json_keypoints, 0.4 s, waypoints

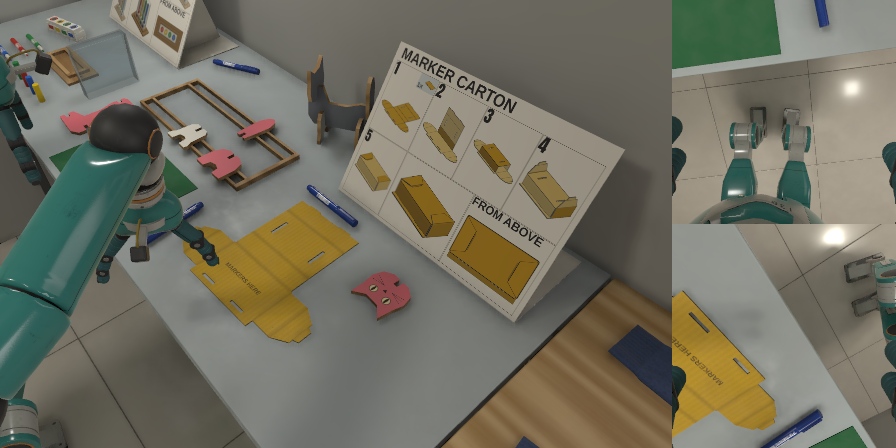R 480 -280 136, -5 14 -99, -95 31 9, 126, tips 0 -75 146, 12 74 147, -12 74 147. L 370 -38 224, 0 0 -100, 0 -100 0, 126, tips 0 75 145, 12 -74 147, -12 -74 147. Base. Camera 452 -842 712, 35 62 -71, 87 -50 -1
{"right": {"points": [486.1, -296.3, 254.3, 548.7, -302.7, 128.6, 410.5, -257.4, 142.4], "thumb": [0.0, -74.9, 145.6], "index": [11.5, 73.6, 146.7], "middle": [-11.5, 73.6, 146.7]}, "left": {"points": [370.1, -37.7, 344.2, 370.3, -110.8, 224.3, 370.1, 35.3, 224.2], "thumb": [0.0, 75.1, 145.4], "index": [11.5, -74.1, 146.5], "middle": [-11.5, -74.1, 146.5]}, "base": [0.0, 0.0, 0.000]}

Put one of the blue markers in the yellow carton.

{"right": {"points": [484.2, -256.7, 273.0, 555.4, -256.4, 151.9, 409.4, -252.4, 154.1]}, "left": {"points": [370.3, -37.6, 344.0, 370.5, -110.8, 224.0, 370.3, 35.3, 223.9]}}
